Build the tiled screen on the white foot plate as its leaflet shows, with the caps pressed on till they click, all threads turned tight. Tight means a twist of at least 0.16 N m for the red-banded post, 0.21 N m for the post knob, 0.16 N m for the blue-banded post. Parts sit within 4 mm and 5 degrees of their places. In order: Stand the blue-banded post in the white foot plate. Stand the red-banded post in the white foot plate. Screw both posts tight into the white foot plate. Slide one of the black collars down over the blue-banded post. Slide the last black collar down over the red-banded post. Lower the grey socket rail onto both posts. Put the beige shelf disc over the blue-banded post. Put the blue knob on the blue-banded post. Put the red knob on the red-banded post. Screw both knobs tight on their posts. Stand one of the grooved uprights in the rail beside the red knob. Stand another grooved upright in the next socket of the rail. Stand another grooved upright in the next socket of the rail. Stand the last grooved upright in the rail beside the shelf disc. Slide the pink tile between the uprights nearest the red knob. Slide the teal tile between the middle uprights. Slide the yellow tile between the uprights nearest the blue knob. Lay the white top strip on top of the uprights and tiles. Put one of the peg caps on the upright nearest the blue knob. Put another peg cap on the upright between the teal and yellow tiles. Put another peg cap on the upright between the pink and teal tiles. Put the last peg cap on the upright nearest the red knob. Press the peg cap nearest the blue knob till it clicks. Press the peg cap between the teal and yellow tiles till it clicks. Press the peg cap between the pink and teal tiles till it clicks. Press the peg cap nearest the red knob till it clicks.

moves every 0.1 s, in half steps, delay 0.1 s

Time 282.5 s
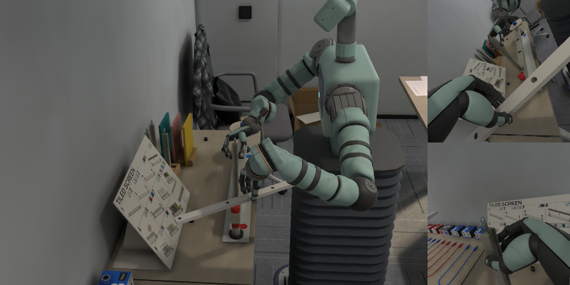C529 R509707601497551414400501504015t513527604i519555604m503554603e542710707 L518698532500600500545500411017t512473606i518444605m504443607e588690518

hold
hold
R504500509
R503506514
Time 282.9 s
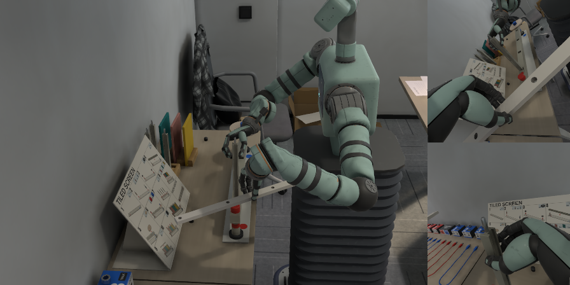C529 R510707601497551414400501504015t513527604i519555604m503554603e542710707 L518698532500600500545500411017t512473606i518444605m504443607e588690518

R503510511
R502512504
R503518499502502501500e502500497
R502522497504502500500
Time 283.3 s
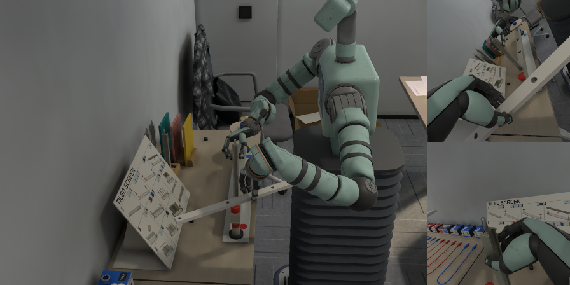C529 R510710602497551414400501504015t513527604i519555604m503554603e543711709 L518698532500600500545500411017t512473606i518444605m504443607e588690518

R502524497506502499500
R502522497
R503512499
hold
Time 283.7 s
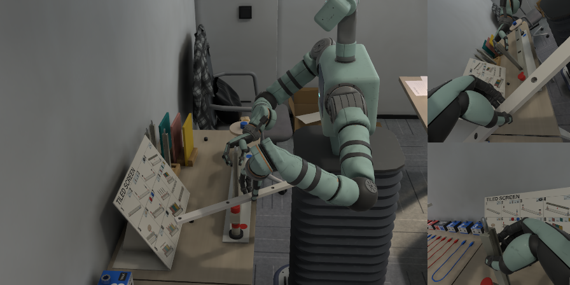C529 R510715601496553416400502506015t513527604i519555604m503554603e544712708 L518698532500600500545500411017t512473606i518444605m504443607e588690518

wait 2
Rt499509497i500495499m500496498
Rt500503499i500498499m500498499
Rt500499500i500501500m500501500
Rt500499500i500502500
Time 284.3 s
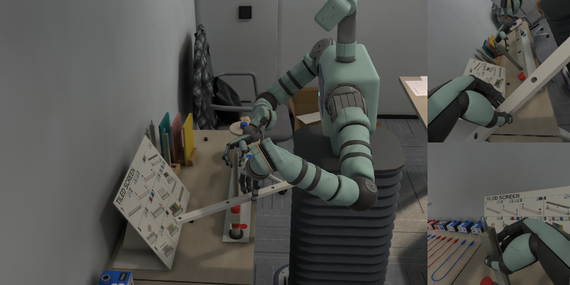C529 R510716601496553416400502506017t514525604i519555604m503554602e544712708 L518698532500600500545500411017t512473606i518444605m504443607e588690518

Rt499499500i500502500m500502500
Rt499498500i500503500m500503500
Rt499493500i500506501m500506501
Rt499490500i499508501m500509502
Ri499506501m500507502
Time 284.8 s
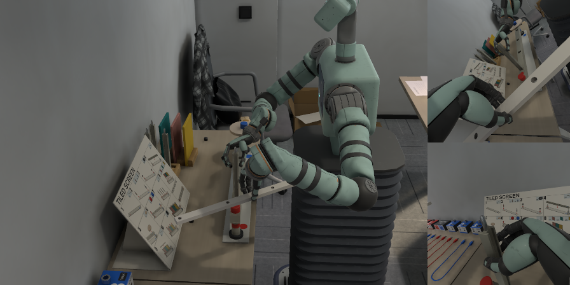C529 R510717601496553416400502506024t514522604i519559604m503558603e544712708 L518698532500600500545500411017t512473606i518444605m504443607e588690518

Rm501503501
Ri499501500m501501501
hold
R501494506t500499500
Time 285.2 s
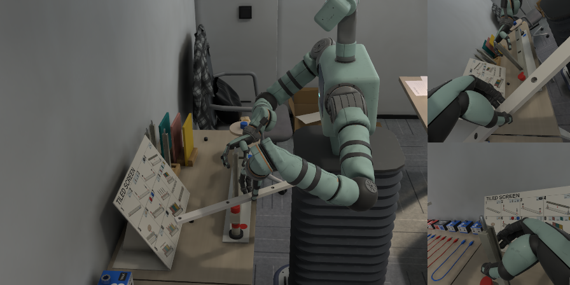C529 R510716601496553416400502506038t513514604i518565605m503565605e544712708 L518698532500600500545500411017t512473606i518444605m504443607e588690518

R502484523
R503474542
R493472557500502500500e493490545
R480476567500506500500e494486552
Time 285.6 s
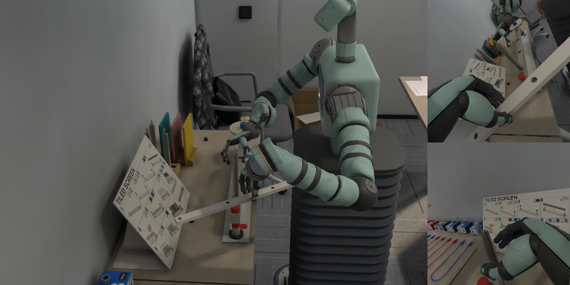C529 R510714606496554416400502506039t513514604i518565605m504565605e544712712 L518698532500600500545500411017t512473606i518444605m504443607e588690518

R460484576500510500500e499486558
R446490584500512500500e503484563
R441492588499514502500e506484563
R441492588501514503500e507482561
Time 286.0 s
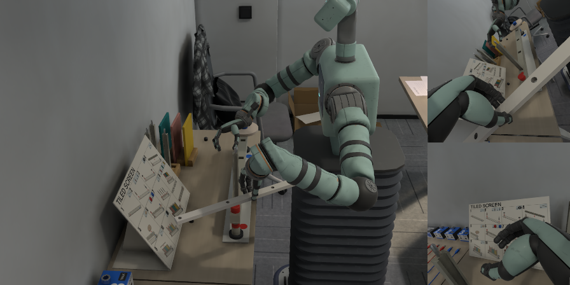C529 R501710622491554416401502512039t513514604i518565605m504565605e544709726 L518698532500600500545500411017t512473606i518444605m504443607e588690518

R443492589502514501500e509480557
R443492589500516500500e510478553
R441492588499516502500
R441492588499514502500
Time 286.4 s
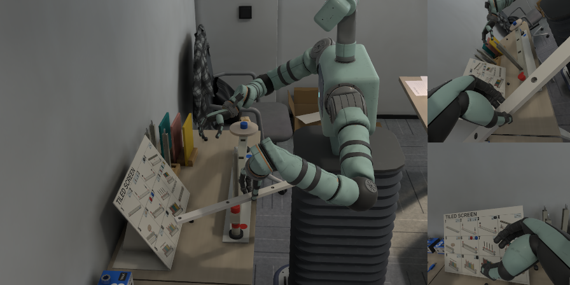C529 R487709642481554418403501523039t513514604i518565605m504565605e546704739 L518698532500600500545500411017t512473606i518444605m504443607e588690518

R441494588500514500500
R441494588500514500500
R441492588500514500500e507472535
R441492588499516502500e505470529
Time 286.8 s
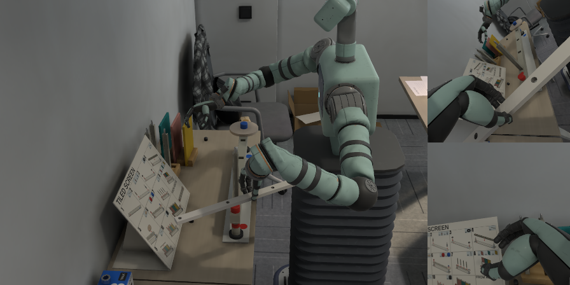C529 R473708661472553420406501533039t513514604i518565605m504565605e549699748 L518698532500600500545500411017t512473606i518444605m504443607e588690518

R441492588499516502500
R443492589502514501500
R443492589502514501500
R441492588499516502500
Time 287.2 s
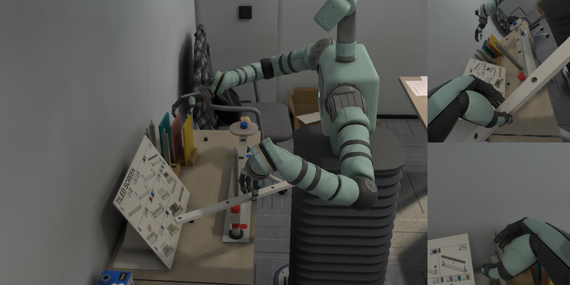C529 R458707681463553424410501543039t513514604i518565605m504565605e550693755 L518698532500600500545500411017t512473606i518444605m504443607e588690518

R442492586499516502500
R446494580500514500500
R457494565500510500500
R471494548502508501500
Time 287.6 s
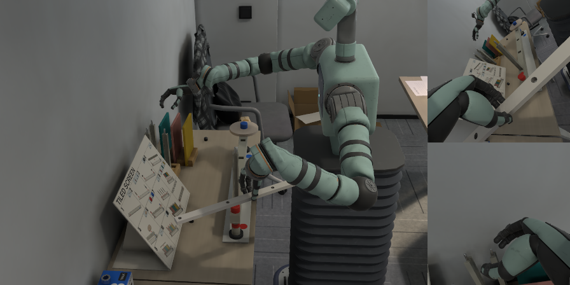C529 R445706700455553428415501553039t513514604i518565605m504565605e549688756 L518698532500600500545500411017t512473606i518444605m504443607e588690518

R486494527
hold
hold
hold
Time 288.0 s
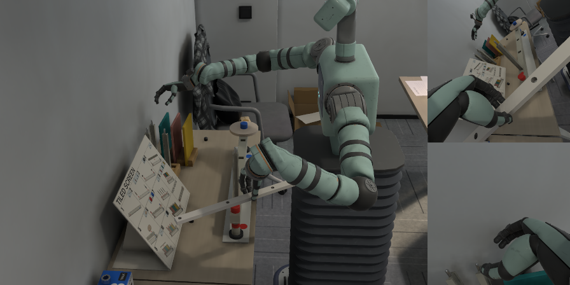C529 R440706706453553430417500556039t513514604i518565605m504565605e548686756 L518698532500600500545500411017t512473606i518444605m504443607e588690518

B499497504
B496488514
B491476529
B487464544
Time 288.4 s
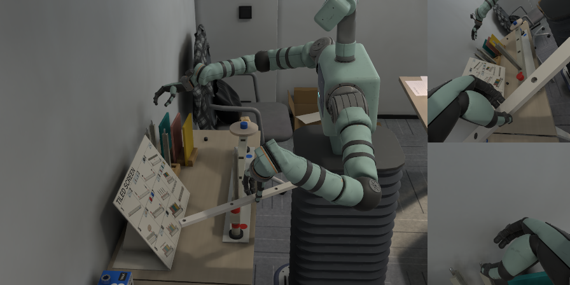C529 R439706703455554429415500553039t513514604i518565605m504565605e547686757 L522699532500600500548500412017t512473606i518444605m504443607e592690520

B485454555
B483447563
B482444568
B482443569
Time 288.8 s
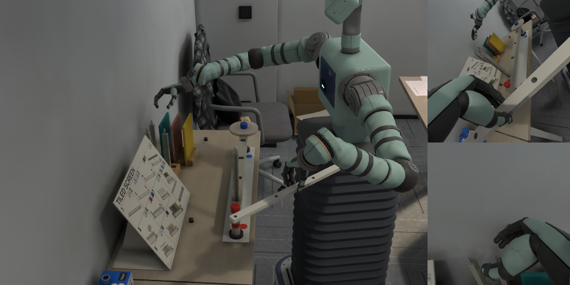C529 R442705696468553421407500537039t513514604i518565605m504565605e538686765 L554698542499600500563500422017t512473606i518444605m504443607e621690538

B483445566
B485451560
B487460549
B490470537
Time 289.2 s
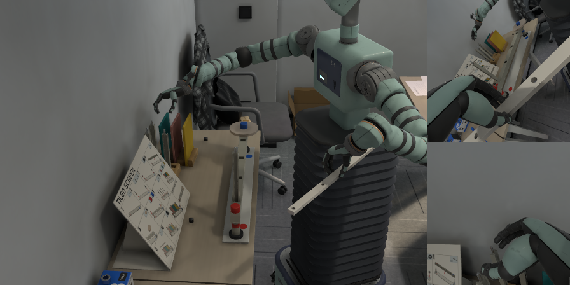C529 R444706685484553417402500519039t513514604i518565605m504565605e524686772 L584698556500600499577500436017t512473606i518444605m504443607e651690567

B494482522
hold
hold
hold
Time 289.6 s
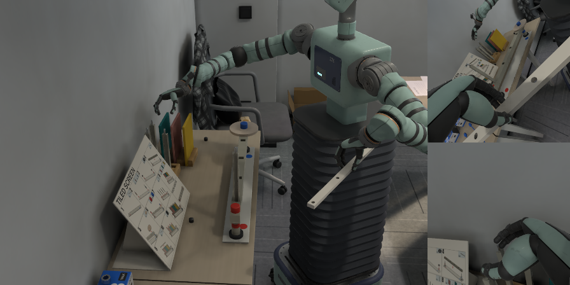C529 R445706683489553416401500513039t513514604i518565605m504565605e519686774 L592698562500600499580500440017t512473606i518444605m504443607e661690579

hold
hold
hold
hold
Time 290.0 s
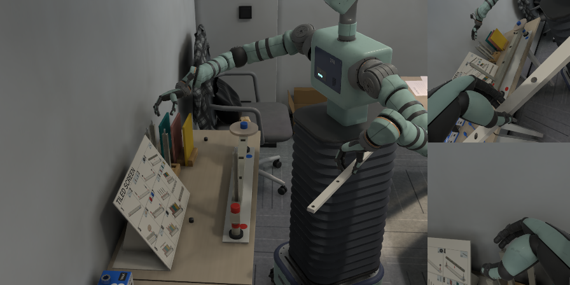C529 R445706682489553416401500513039t513514604i518565605m504565605e519686774 L592698560500600500580500440017t512473606i518444605m504443607e661690579

hold
hold
R502518501t500501500m500499500
R503542507t500506500i500497500m500498500
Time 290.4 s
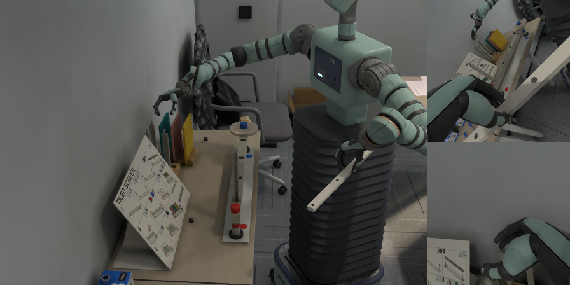C529 R445706682489553416401500513039t513514604i518565605m504565605e519686774 L592698560500600500580500440017t512473606i518444605m504443607e661690579

R502558508500502500500t500501500i500499500m500499500
R502568508
R502558508
R502540504
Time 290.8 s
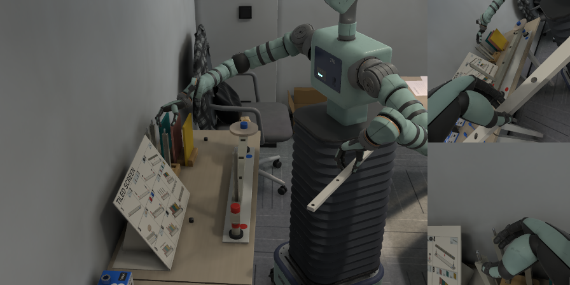C529 R445719683488553416401500514035t513516604i518563605m504564605e522693773 L592698561500600500580500440017t512473606i518444605m504443607e661690579

R503522502500502500500
hold
hold
hold
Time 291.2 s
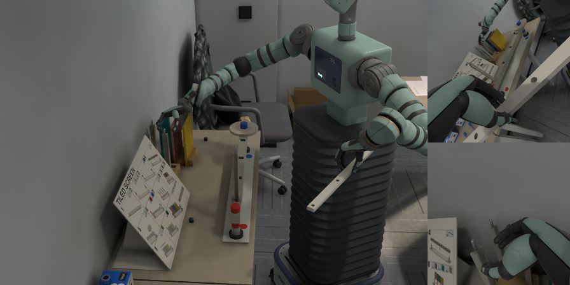C529 R445725683488553416401500515036t513515604i518564605m504564605e523697772 L592698560500600500580500440017t512473606i518444605m504443607e661690579

R496510483
R493522465
R494522461
R496518469
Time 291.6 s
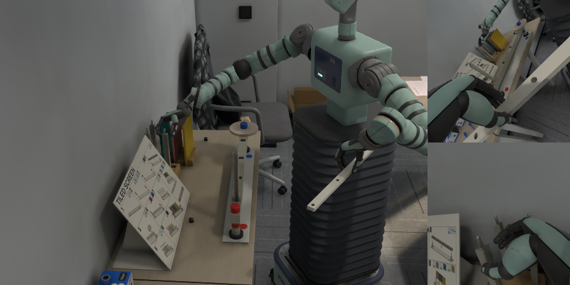C529 R444728678488553416401500515036t513515604i518564605m504564605e523698767 L592698561500600500580500440017t512473606i518444605m504443607e661690579

R499508486
hold
R502496504
hold
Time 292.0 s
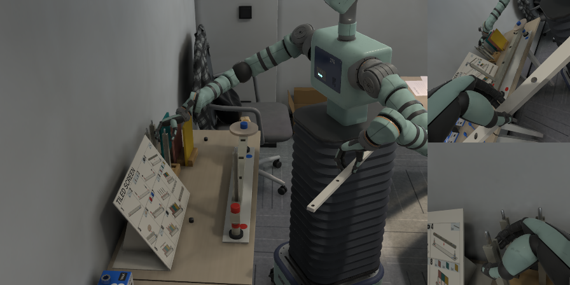C529 R444730675488553416401500515036t513515604i518564605m504564605e523699762 L592698560500600500580500440017t512473606i518444605m504443607e661690579

Rt501506500i500496500m500495500
Rt500506501i502497501m499497501
Rt501512499i502493499m500493498
Rt501512498i501493499m500493498
